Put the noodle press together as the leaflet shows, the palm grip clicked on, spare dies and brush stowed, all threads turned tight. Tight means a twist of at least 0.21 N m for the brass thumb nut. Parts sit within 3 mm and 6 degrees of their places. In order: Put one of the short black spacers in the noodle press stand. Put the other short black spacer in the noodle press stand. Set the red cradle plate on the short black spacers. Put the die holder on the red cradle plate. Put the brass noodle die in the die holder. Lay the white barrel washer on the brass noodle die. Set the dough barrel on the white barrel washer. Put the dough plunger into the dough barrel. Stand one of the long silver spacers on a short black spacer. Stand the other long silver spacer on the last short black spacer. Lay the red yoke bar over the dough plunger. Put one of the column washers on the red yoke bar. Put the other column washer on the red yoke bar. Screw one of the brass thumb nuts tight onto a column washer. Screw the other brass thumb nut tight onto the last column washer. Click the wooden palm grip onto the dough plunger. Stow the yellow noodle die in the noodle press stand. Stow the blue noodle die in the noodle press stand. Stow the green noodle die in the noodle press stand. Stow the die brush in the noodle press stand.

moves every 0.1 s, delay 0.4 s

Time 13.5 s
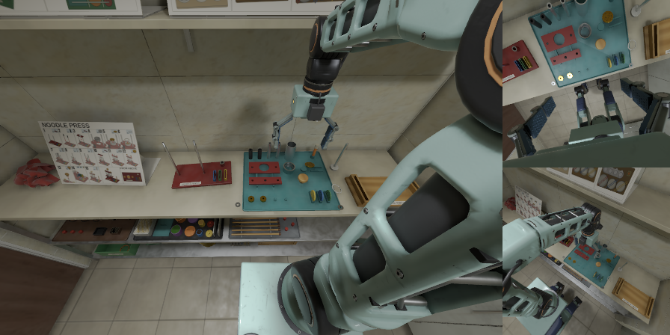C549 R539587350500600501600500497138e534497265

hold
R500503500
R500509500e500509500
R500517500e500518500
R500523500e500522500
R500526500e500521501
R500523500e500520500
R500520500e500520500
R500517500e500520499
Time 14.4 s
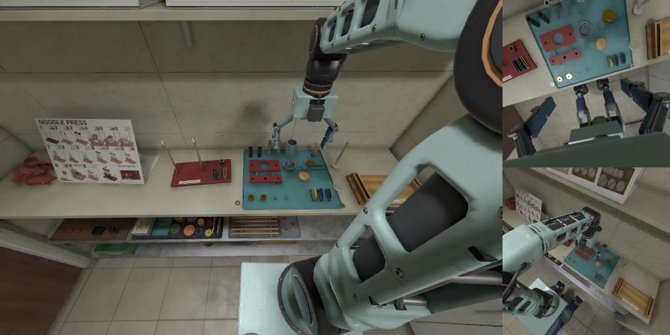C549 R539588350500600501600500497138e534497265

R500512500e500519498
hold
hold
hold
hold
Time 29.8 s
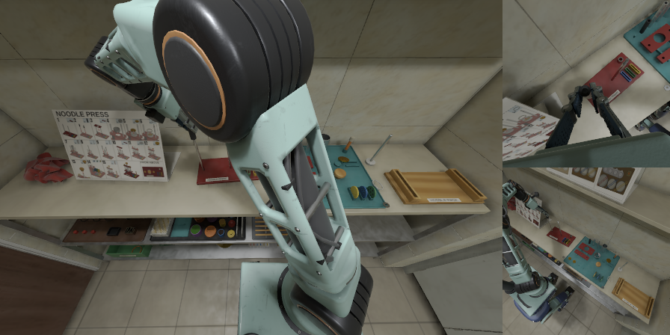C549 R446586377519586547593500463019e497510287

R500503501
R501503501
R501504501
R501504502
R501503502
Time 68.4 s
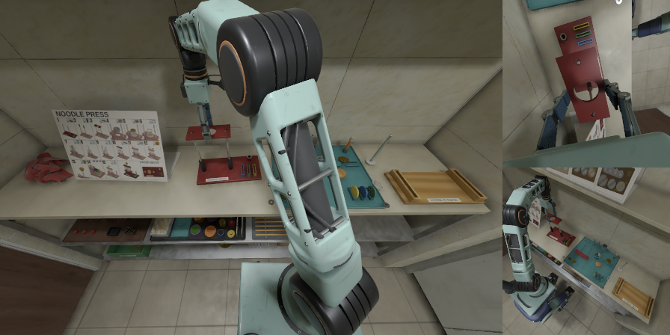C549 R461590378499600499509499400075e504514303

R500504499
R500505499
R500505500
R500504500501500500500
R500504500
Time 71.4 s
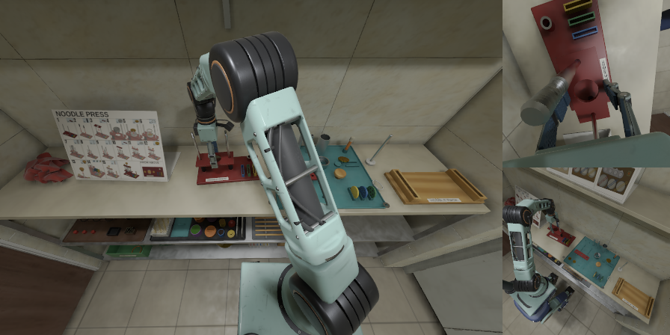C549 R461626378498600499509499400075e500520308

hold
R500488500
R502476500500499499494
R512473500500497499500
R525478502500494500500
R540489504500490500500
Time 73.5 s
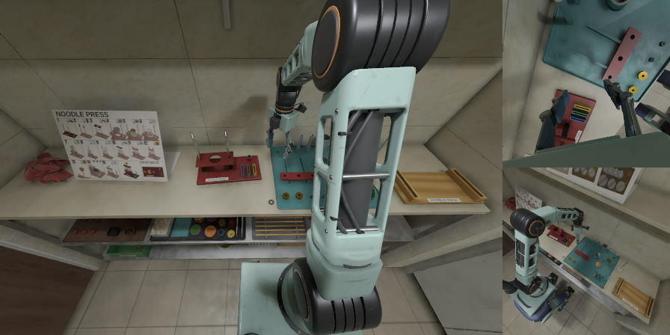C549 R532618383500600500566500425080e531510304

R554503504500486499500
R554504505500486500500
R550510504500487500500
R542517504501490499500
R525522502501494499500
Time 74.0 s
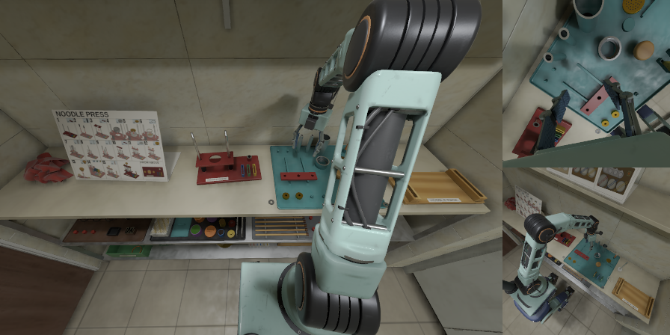C549 R565620385500600501585500447080e546513308

R509523501
R501514500
hold
hold
R499500500
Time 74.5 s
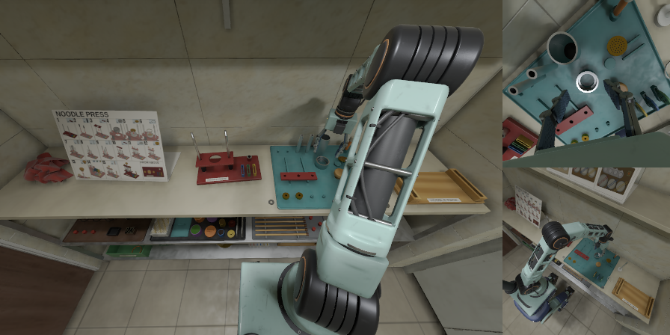C549 R586627386500600501593500463080e555519313

hold
hold
R500507500
R500515500499500501500
R500519499
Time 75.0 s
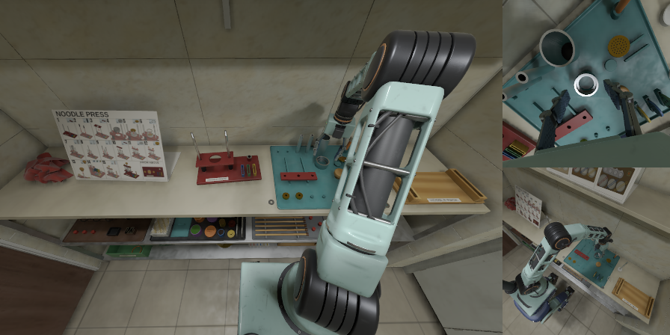C549 R586631386501600501593500463080e556520314

R500518500
R499515500
R499511500
R500506500
hold
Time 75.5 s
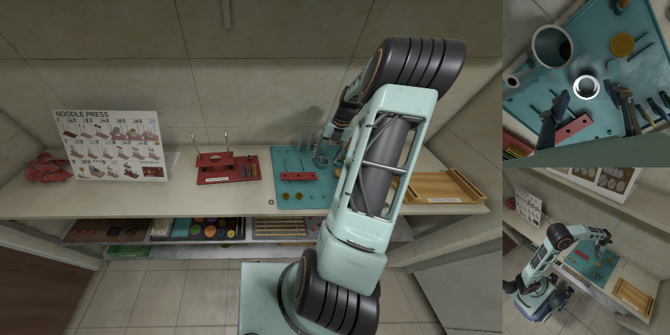C549 R586637386500600500593500463080e557523317

hold
R500499500500500500473
hold
R500500500
hold
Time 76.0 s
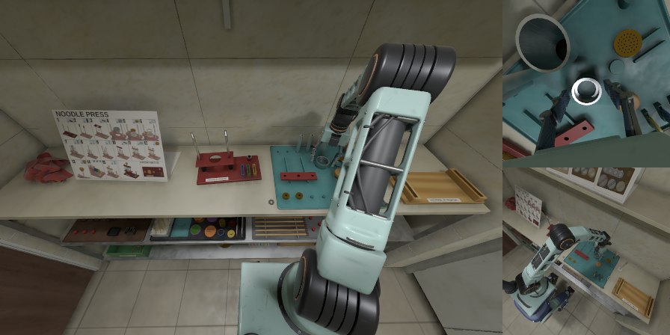C549 R586641386500600500593500463080e557524318

hold
hold
hold
hold
R499490500
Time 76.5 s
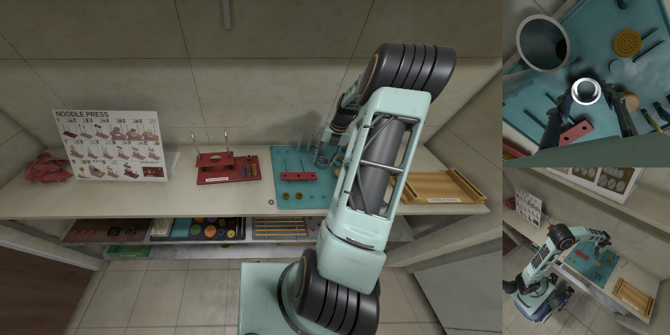C549 R586641386500600500593500463061e557524318

R496480501
R487471506500496500500
R477469511500492500500
R469466515500489500500
R465464516500488500500
R463464516500488500500
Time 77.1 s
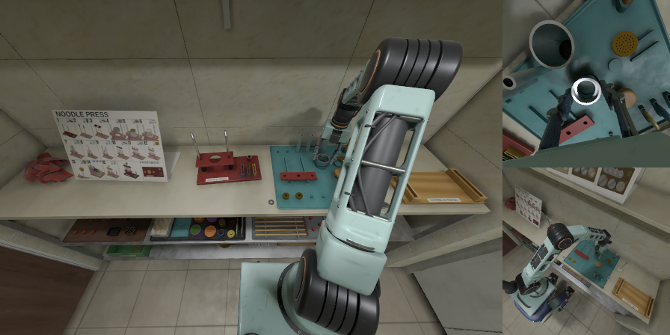C549 R585635386500600500593500464061e556523316

R461464517500488500500
R459467515500488500500
R456471512500488501500
R453476510500488500500
R451479508500488500500
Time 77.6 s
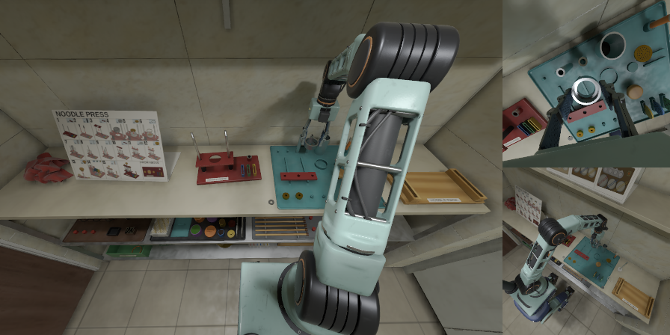C549 R565614396500600500599500487061e547518314

R448483505500487500500
R448487502500486500500
R446491501500486501500
R446494499500487501500
R447496497500487500500
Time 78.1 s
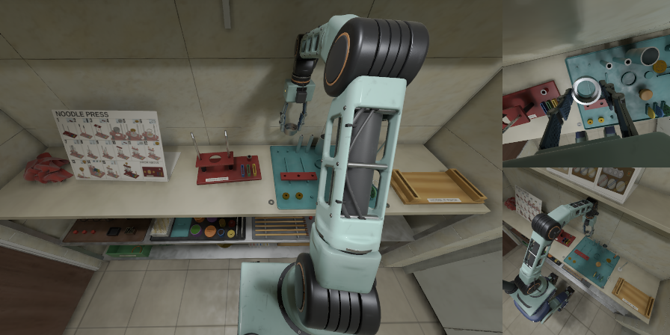C549 R538601401500600500599500510061e538517315

R446499496500487500500
R445501495500487501500
R446502493500486501500
R447503490500485500500
R447505487501485500500
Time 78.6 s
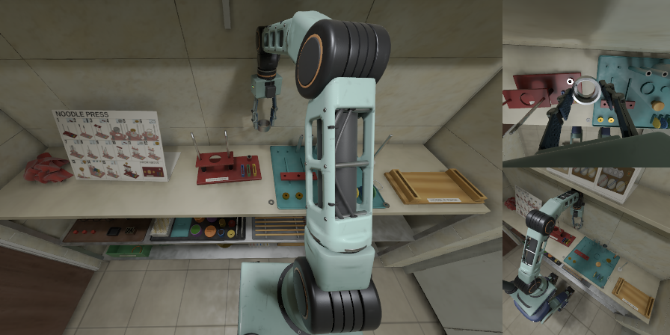C549 R508598401500600500593500536061e528519316

R449509483501487501500
R453513478500489501500
R461518471500489500500
R467523466500489500500
R475522468500490501500
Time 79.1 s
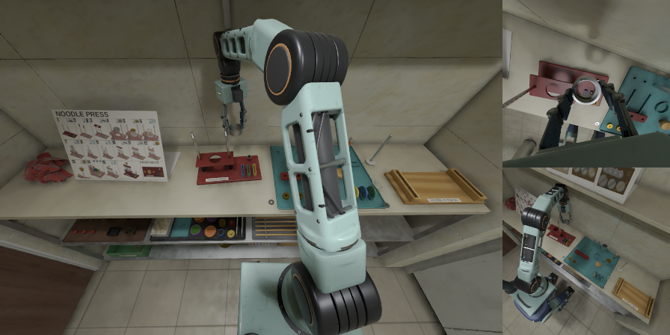C549 R479601395500600501580500559061e517521316

R482521475499492501500e498497496
R490520485499495500500e499501501
R497518494e499503503
R499511498
hold
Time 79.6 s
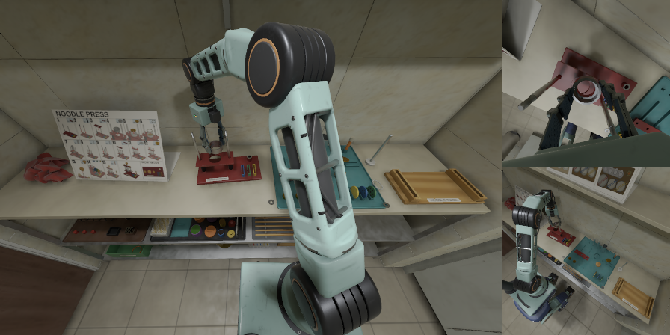C549 R463612381500600501569500573061e512518312

hold
R501499500
R501501500
R502503500
R501504500
R501504500
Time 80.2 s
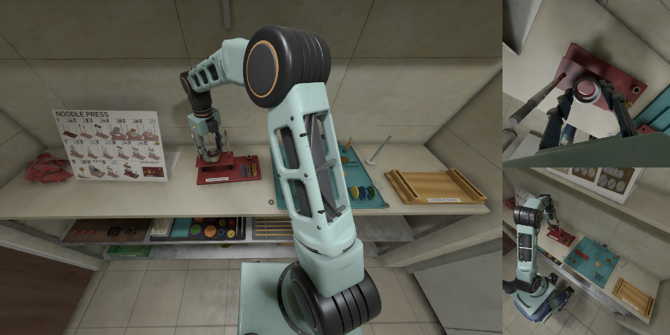C549 R461618378500600500567500575061e512519313

R500504500
R500504500
R500504500
R500503500
R500502500
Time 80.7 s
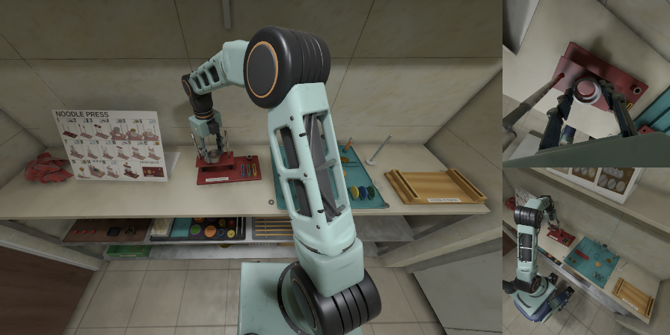C549 R461621378500600500567500575061e512520313

R500500500
hold
hold
R500500500500500500513
hold
hold
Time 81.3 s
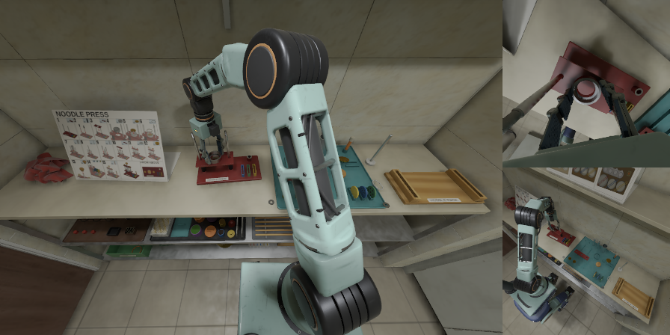C549 R461622378500600500567500575061e512520314

hold
R500494500
R500484500
R503477506500501500489
R508476515500503500500
R514483528500505499500
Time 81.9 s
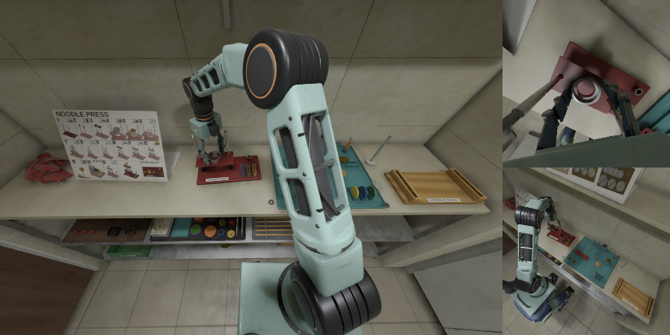C549 R461622378500600500567500575074e512520314

R520494538500507499500
R527502542500508499500
R535504538500509499500
R541504528500509499500
R547505519500509498500
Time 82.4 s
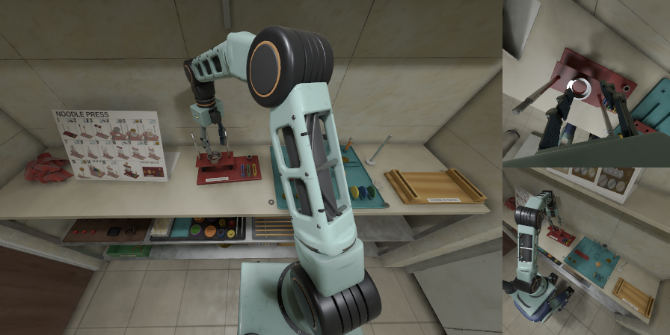C549 R466611387501600500571499571063e513522317

R550505510500510498500
R552505503500511498500
R553504498500511498500
R552504495500510499500
R551504494500510499500
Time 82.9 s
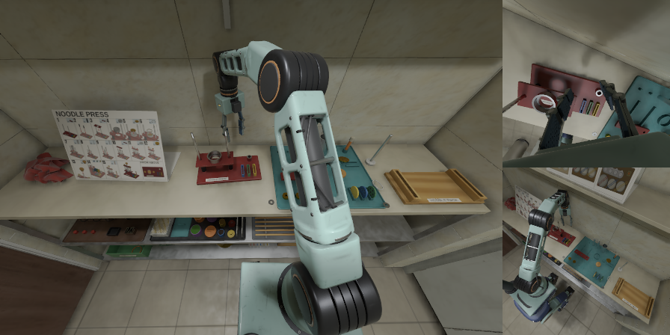C549 R488614402503600499582498558063e520527323

R551504492499509498500
R551504491499508498500
R551505491499509499500
R551504492499509499500
R552505492499509498500
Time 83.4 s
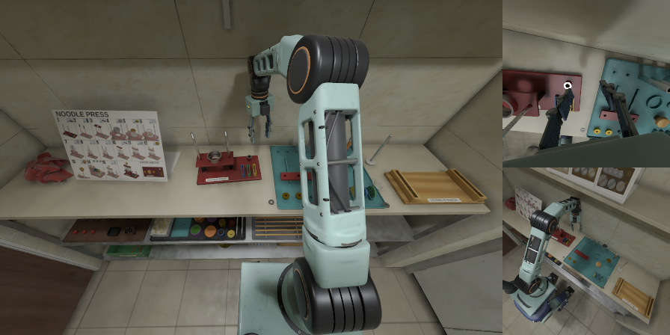C549 R514616401505600498591497542063e529522320

R551505493500509498500
R551504494500510498500
R552504495499510498500
R552505496499509498500
R552505498499508499500
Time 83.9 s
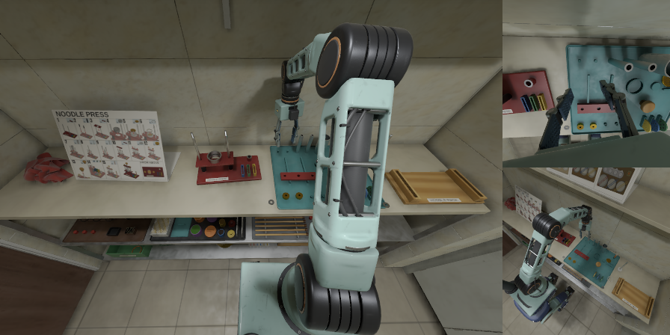C549 R546619395507600495597495524063e541519316

R552505499499508499500
R551505502499508499500
R551505503500508499500
R552505505500508499500
R552505506499509498500
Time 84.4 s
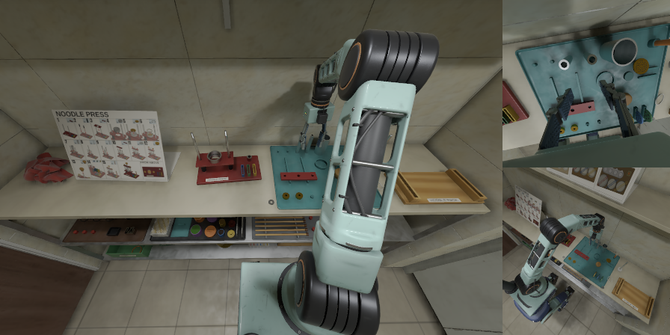C549 R575621393508599493600493507063e551523318

R550510507499509498500
R546517505500507499500
R535522502500505499500
R517523500
R503517499
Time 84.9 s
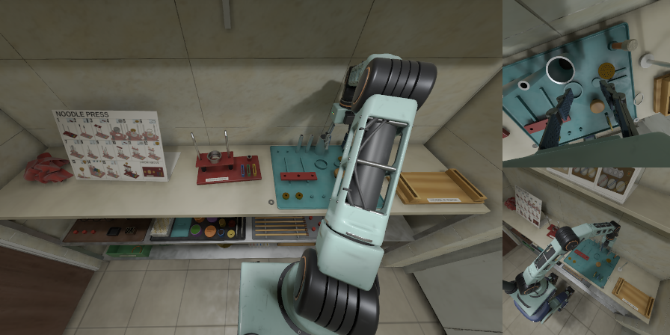C549 R603624395508599489599491491063e564536325

R500508499
hold
hold
hold
R501503499500498502500
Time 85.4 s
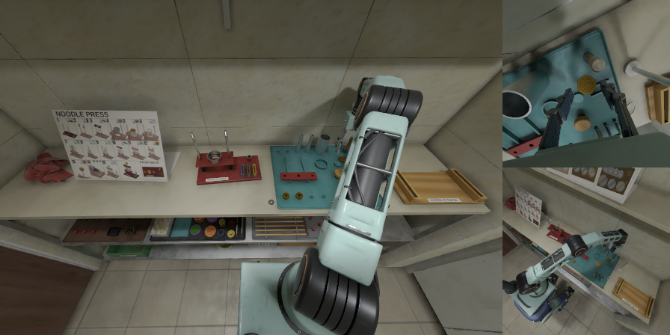C549 R615634395508599488598491485063e569544328

R501506499499495504500
R502509499498492506500
R502511500499490507500
R502512499499492505500
R501511498499496503500
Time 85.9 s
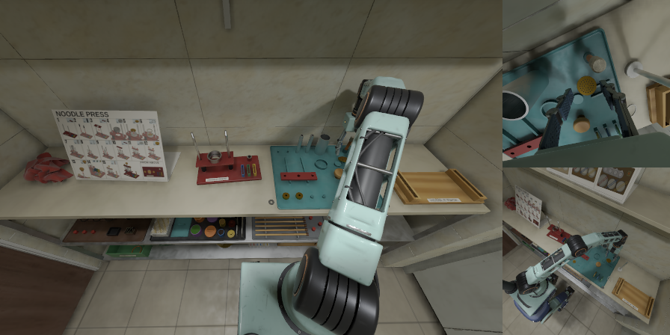C549 R616635395506599489599492487063e570544328

R500510499
R501507500
R500503500
hold
hold
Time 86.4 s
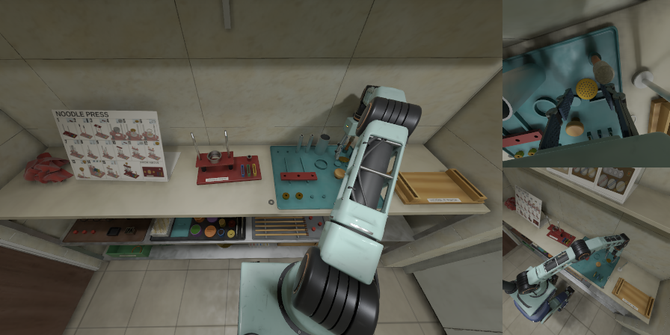C549 R616641394499599487600501500063e575551329

R500500500500500500482
hold
hold
hold
hold
hold
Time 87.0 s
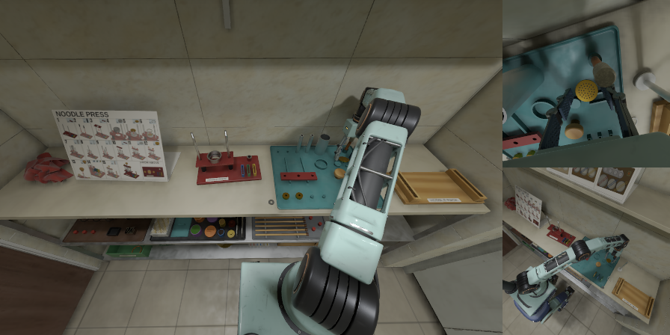C549 R616643394499599487600501500061e575552329

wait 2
R500491500
R500483500
R500479500
R500481500
R500489500
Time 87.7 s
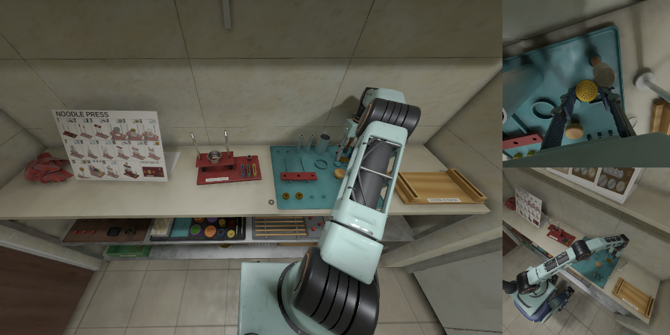C549 R616642394499599487600501500050e575552329

R500496500
hold
hold
R489498498501498500500
R475496497501496500500
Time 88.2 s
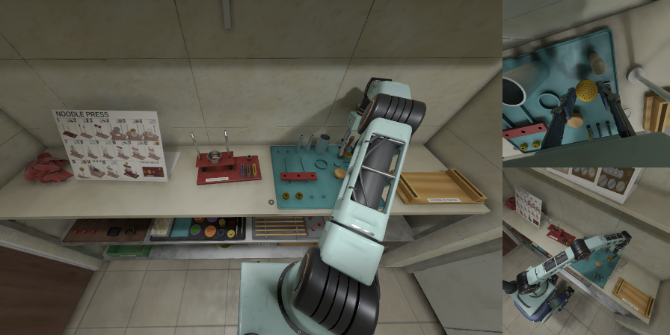C549 R616634394499599487600501500050e574549328

R461493496502495500500
R452493494502494500500
R448491493502493500500
R448491494502493501500
R447492497502493501500e481477486
R448492499502493501500
